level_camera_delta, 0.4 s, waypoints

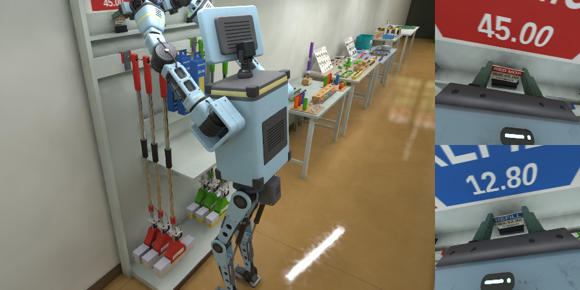R -312 145 1842, -74 37 56, 58 -7 81, 59. L -469 152 1623, -77 38 52, 58 7 81, 59. Base. Camera 961, 0 46 89, 100 0 0

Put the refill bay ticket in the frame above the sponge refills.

R494501504501500501497 L494501506500500500497 B500500500
